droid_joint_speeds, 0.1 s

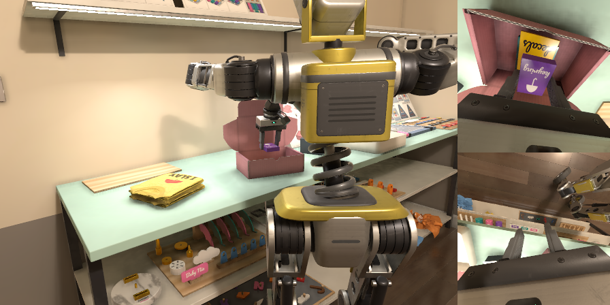R joints 121 67 -106 128 107 -92 -4, 329 -249 247, 0 0 -100, -90 44 0, 41. L joints 94 34 -107 106 77 -76 94, 456 134 105, 20 8 -98, -34 94 1, 53. Torso joints 438. Base. Camera -764 200 387, 97 8 -24, 7 -100 -4

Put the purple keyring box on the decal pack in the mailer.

[0.02, 0.01, 0.01, 0.01, 0.02, -0.02, 0.00, 0.63, -0.10, -0.10, -0.33, -0.13, -0.17, 0.35, 0.10, 0.56, -0.006, 0.000, 0.000, 0.00]
